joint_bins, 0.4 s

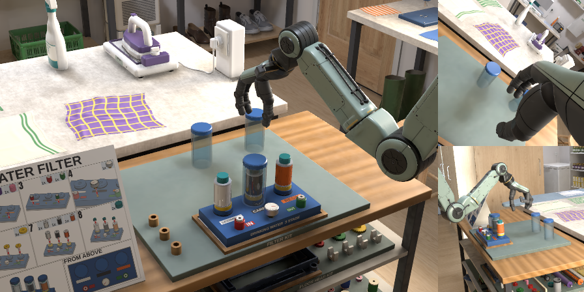R joints -17 17 110 -8 -91 10, 627 160 210, -1 0 -100, 100 7 -1, 65, tips 19 14 148, 31 98 150, 9 99 150, -13 48 79. Torso joints 789. Base. Camera -564 955 927, 75 -44 -49, -50 -87 0

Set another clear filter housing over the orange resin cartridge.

161 156 77 158 154 88 145 128 128 128 128 128 128 128 128 128 128 128 128 128 128 128 128
